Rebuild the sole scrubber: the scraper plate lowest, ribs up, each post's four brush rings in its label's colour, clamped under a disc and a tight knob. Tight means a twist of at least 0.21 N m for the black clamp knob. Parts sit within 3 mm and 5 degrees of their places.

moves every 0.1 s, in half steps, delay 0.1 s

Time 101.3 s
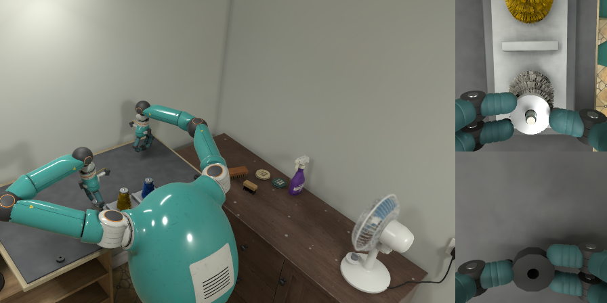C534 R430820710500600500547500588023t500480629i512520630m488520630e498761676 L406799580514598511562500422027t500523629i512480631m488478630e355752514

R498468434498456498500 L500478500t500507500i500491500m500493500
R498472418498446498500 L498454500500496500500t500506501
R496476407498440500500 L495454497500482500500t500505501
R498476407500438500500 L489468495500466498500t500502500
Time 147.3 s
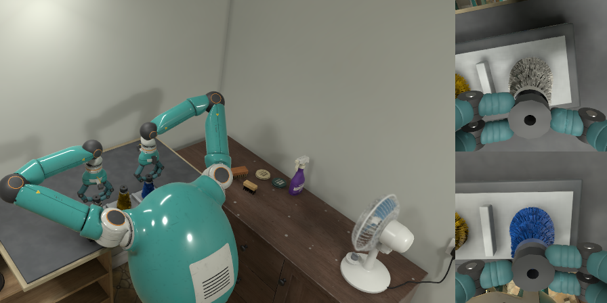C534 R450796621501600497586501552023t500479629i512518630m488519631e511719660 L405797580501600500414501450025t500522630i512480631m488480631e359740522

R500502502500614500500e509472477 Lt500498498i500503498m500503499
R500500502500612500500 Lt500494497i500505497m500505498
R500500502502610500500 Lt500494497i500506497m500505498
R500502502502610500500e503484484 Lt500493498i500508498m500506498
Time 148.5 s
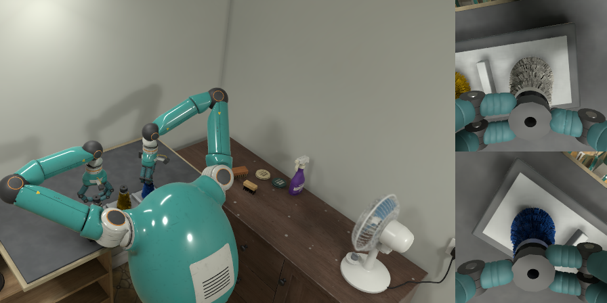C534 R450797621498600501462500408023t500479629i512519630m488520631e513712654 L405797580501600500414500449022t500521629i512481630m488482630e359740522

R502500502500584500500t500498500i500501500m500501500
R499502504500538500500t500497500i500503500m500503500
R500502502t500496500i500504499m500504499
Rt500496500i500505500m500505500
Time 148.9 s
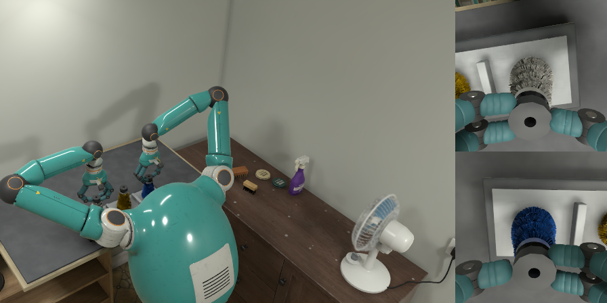C534 R451797622499600502430500429029t500476629i512522630m488523631e513709651 L405797580501600500414500449022t500521629i512481630m488483630e359740522

Ri500504500m500503500
R498500500500482500500e497512512 L500500500500518500500
R498500500500436498500 L500500500502564500500
R498500500501398496500e490546545 L498500500502602500500e495512503
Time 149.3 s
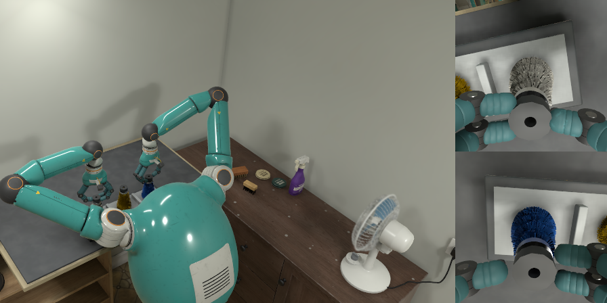C534 R451797622499600502447501415035t500474629i512526630m488525631e512712654 L405797580501600500405501469022t500521629i512481630m488483630e358741522

R498500500501384496500 L498500500500614502500
R498500500500384498500 L500500500500616502500
R498500498500384498500 L500500500502616500500e493516503
R498500498501384496500 L498500500502616500500t500493497
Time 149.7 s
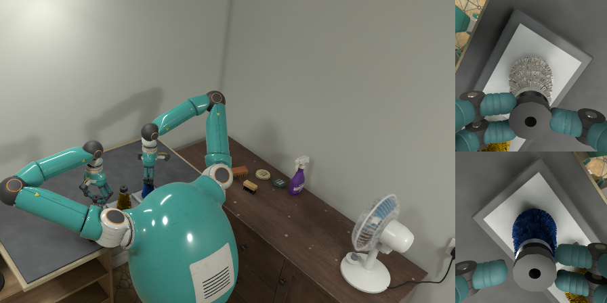C534 R450796621499600501521502402035t500474629i512526630m488525631e511719661 L405797580500600500410500544022t500521629i512481630m488483630e357744524

R500500500500384498500 L498500500500618500500
R500500498500384498500 L498502500500618502500
R498500498500382498500e491524514 L498500500502616502500e496516507
R498502498500382498500 L498500500502616500500
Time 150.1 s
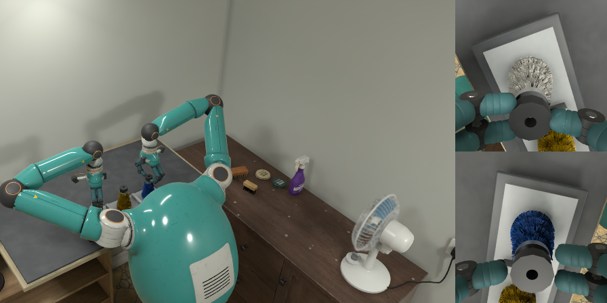C534 R450796621499600501589501455035t500474629i512526630m488525631e509726665 L405797580500600500477500597022t500521629i512481630m488483630e356748525

R500502498500384498500 L498500500500618500500
R500500500500384498500e492522510 L498500500500618500500
R500500500500384498500 L498502500500616500500
R500500498500384498500 L498500500502616500500e496520507
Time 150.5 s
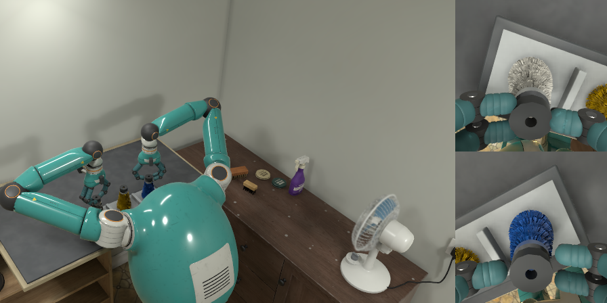C534 R450796621499600501586500550035t500474629i512526630m488525631e507733669 L405797580501600500570500572022t500521629i512481630m488483630e354754528

R500500500500384498500 L500500500502618500500
R500500500500382498500e492524510 L500502500502618502500
R500502500500382498500 L500500500500616502500
R500500500500384500500 L500500500500616500500e497522512
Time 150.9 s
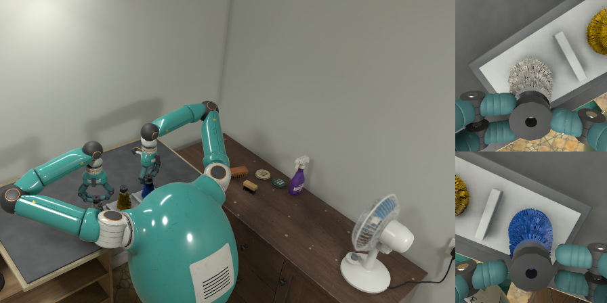C534 R451797621500600501515499599035t500474629i512526630m488525631e505739672 L405797580500600500600500491022t500521629i512481630m488483630e354760531

R500500500500388500500 L500500500500614500500
R500500500500388498500e495512505 L500500500502612500500e500506502
R500500500500388498500 L500502500500612500500
R500498500500390500500e493518505 L500500500502612500500e500502500
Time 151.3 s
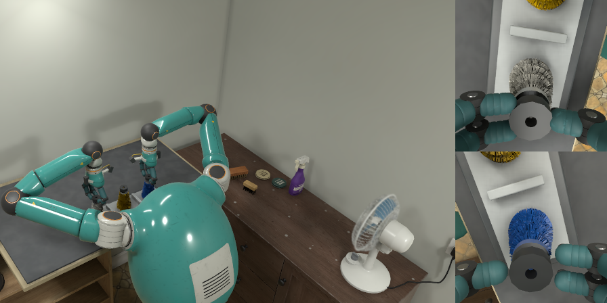C534 R451796621500600501435499576035t500474629i512526630m488525631e503743673 L405797580500600500558500419022t500521629i512481630m488483630e353763532

R500500500500390498500 L500500500500612500500e500496498
R500500500500388498500t500506500i500496500m500496500 L500500500502612502500t500495497i500505498m500504498e500500500
R500500500498386498500t500507500i500490500m500495500 L500500500502614500500t500498499i500502499m500501499
R500500500498392500500m500495500 L500500500500608500500t500501500i500499500m500499500e499522512
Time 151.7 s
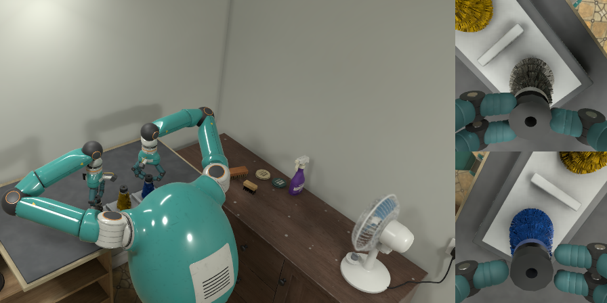C534 R451796621500600500400500501028t500477629i512523630m488523631e501748674 L405797580500600500477500403022t500521629i512481631m488483630e353764533

R500500500500434500500t500498500i500496500m500495500 L500500500500566500500t500502500i500498500m500498500
R500500502500478500500m500495500 L500500500500522500500t500503500i500497500m500497500
R498502502500496500500t500498500m500499500 L500502500500504500500t500504500i500496500m500496500
Rt500503499i500497499m500499499 L500500500t500504500i500496500m500493500
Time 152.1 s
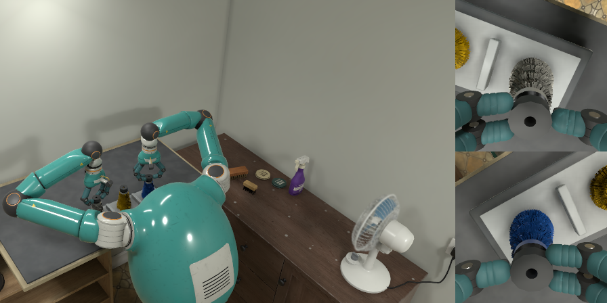C534 R451796621500600500404500471026t500476629i512519630m488519631e500751675 L405797580501600500449500414027t500524629i512478631m488480630e353766534

Rt500506497i500495498m500498498 L500500500
R500500500500532500500t500505498i500496499m500498499 L500500500500468500500t500501500m500497500e502470484
R500500500500578500500m500498499e509476496 L500500500500420500500m500499500e503454476
R500498500500606500500t500504498 L500498500500392500500
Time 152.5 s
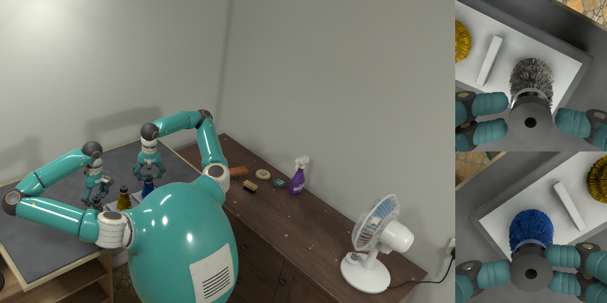C534 R451797621500600500400500499024t500477629i512517630m488519630e501749675 L405797580500600500475500403035t500527629i512475631m488475630e354761531

R500500500500614500500t500506498i500495499m500496499 L500500500498386500500e503468484
R500500500500616500500t500507498i500494498m500495498 L500500500498384500500
R502500500500616500500i500494498m500494498e512470492 L500500500500384500500
R502500500500616500500t500507497i500494497 L500500500500384498500
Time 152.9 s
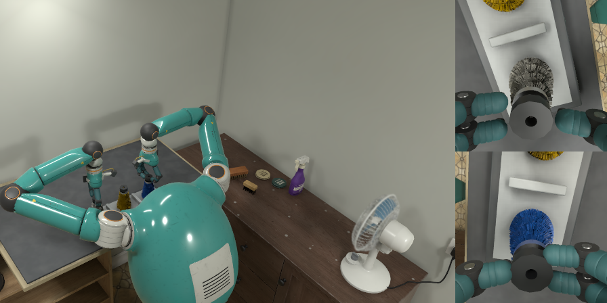C534 R450797621500600500427500568023t500478629i512517630m488519630e502745674 L405797580500600499550499413035t500527629i512475631m488475630e354756529

R500500500500614500500t500508497i500493497m500493498e512470490 L500500500500382498500e502488490
R500500500500614500500 L500500502500382500500e505476489
R502500500500616500500 L500500500500384500500
R502500500502616502500 L502498500500384500500
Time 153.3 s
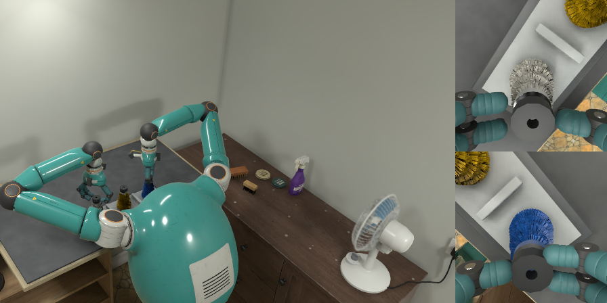C534 R450796621501600500505500600022t500479629i512517630m488519631e505738671 L405797580500600500599500484035t500527629i512475631m488475630e355751526

R500500500502614500500e508474490 L500500500498384498500
R502500500500614500500 L500500500498384498500
R502500500500616502500e511472486 L500500500500384500500e510478490
R500500500500616500500 L500500500500384500500
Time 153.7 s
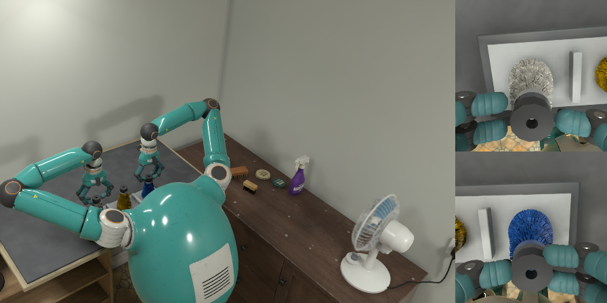C534 R450796621500600500580500560022t500478629i512517630m488519631e507733669 L405797580501600500575500566035t500527629i512475631m488475630e356747524

R500500500500614500500 L500498500500382500500
R500500500500614500500e509474486 L500500500498382500500
R500500500502616500500 L500500500498384500500
R500500500502616500500 L500500500500384500500
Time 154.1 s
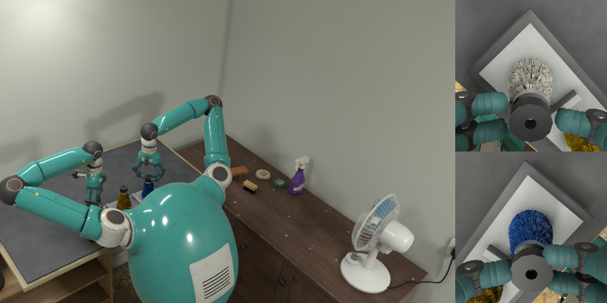C534 R450797621500600500597500477022t500479629i512517630m488519631e509727666 L405797580500600499495501600035t500527629i512475631m488475630e358743523

R500500500500616502500e508472481 L500500500500384500500
R500500500500616502500 L500500500500384498500
R500500500500614500500 L500500500500382498500
R500500502500614500500e505474479 L498500500498382500500
